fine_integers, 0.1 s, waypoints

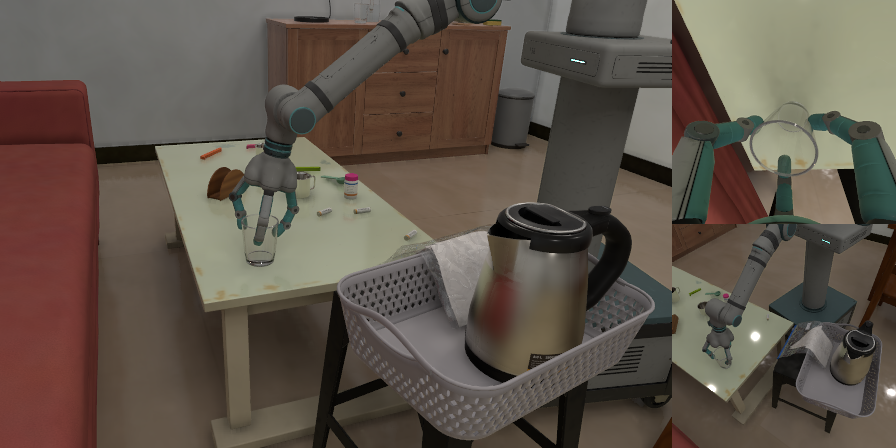R 791 38 479, 22 0 -98, -80 57 -18, 71, tips 0 -43 178, 41 24 178, -39 23 178. Camera 838 1184 988, -17 -90 -39, -98 18 3
79082,3766,47937,-13587,26093,-1574,7052,0,-4256,17802,4068,2389,17827,-3897,2339,17797

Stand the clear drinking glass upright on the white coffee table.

79070,3753,47983,-13582,26083,-1586,6271,0,-4315,17806,4022,2392,17830,-3854,2341,17801
